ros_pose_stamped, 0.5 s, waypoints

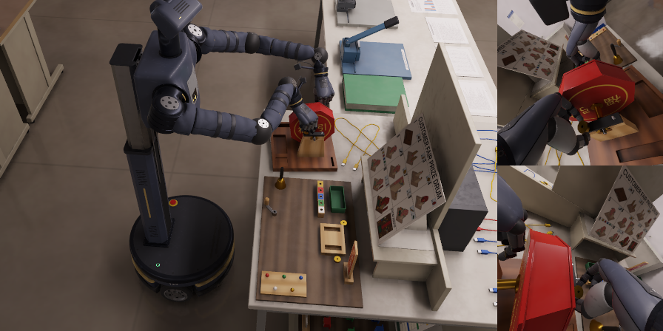R 568 100 177, 0 0 -100, 87 -49 0, 12, tips 15 29 125, 15 65 126, 6 45 63, -10 42 56, -22 42 51. L 617 255 179, 0 0 -100, -31 95 0, 12, tips 15 -28 124, 15 -65 125, 7 -45 62, -10 -43 56, -22 -42 51. Base. Camera 425 -1412 1535, -4 69 -73, 100 8 2
right_pose: {position: {x: 0.5678, y: 0.1001, z: 0.1773}, orientation: {x: -0.863, y: -0.505, z: 0.001, w: 0.000}}
right_gripper: {position: 0.0118}
right_thumb: {thumb_x: 0.0153, thumb_y: 0.0286, thumb_z: 0.1247}
right_index: {index_x: 0.0152, index_y: 0.0655, index_z: 0.1256}
right_middle: {middle_x: 0.0065, middle_y: 0.0453, middle_z: 0.0626}
right_ring: {ring_x: -0.0099, ring_y: 0.0420, ring_z: 0.0560}
right_little: {little_x: -0.0220, little_y: 0.0419, little_z: 0.0506}
left_pose: {position: {x: 0.6174, y: 0.2547, z: 0.1788}, orientation: {x: 0.156, y: -0.988, z: -0.001, w: 0.002}}
left_gripper: {position: 0.0123}
left_thumb: {thumb_x: 0.0151, thumb_y: -0.0275, thumb_z: 0.1241}
left_index: {index_x: 0.0150, index_y: -0.0647, index_z: 0.1251}
left_middle: {middle_x: 0.0067, middle_y: -0.0449, middle_z: 0.0621}
left_ring: {ring_x: -0.0098, ring_y: -0.0431, ring_z: 0.0556}
left_little: {little_x: -0.0220, little_y: -0.0421, little_z: 0.0510}
base: {forward: 0.0000, left: 0.0000, turn_left: 0.000}

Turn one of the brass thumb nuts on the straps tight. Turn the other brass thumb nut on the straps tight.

right_pose: {position: {x: 0.5674, y: 0.1000, z: 0.1772}, orientation: {x: -0.573, y: -0.820, z: 0.000, w: 0.002}}
right_gripper: {position: 0.0165}
right_thumb: {thumb_x: 0.0153, thumb_y: 0.0246, thumb_z: 0.1247}
right_index: {index_x: 0.0152, index_y: 0.0685, index_z: 0.1256}
right_middle: {middle_x: 0.0065, middle_y: 0.0433, middle_z: 0.0686}
right_ring: {ring_x: -0.0099, ring_y: 0.0410, ring_z: 0.0600}
right_little: {little_x: -0.0220, little_y: 0.0409, little_z: 0.0535}
left_pose: {position: {x: 0.6166, y: 0.2547, z: 0.1786}, orientation: {x: 0.553, y: -0.833, z: -0.003, w: 0.003}}
left_gripper: {position: 0.0160}
left_thumb: {thumb_x: 0.0153, thumb_y: -0.0256, thumb_z: 0.1241}
left_index: {index_x: 0.0151, index_y: -0.0684, index_z: 0.1251}
left_middle: {middle_x: 0.0067, middle_y: -0.0439, middle_z: 0.0680}
left_ring: {ring_x: -0.0098, ring_y: -0.0401, ring_z: 0.0586}
left_little: {little_x: -0.0210, little_y: -0.0400, little_z: 0.0560}
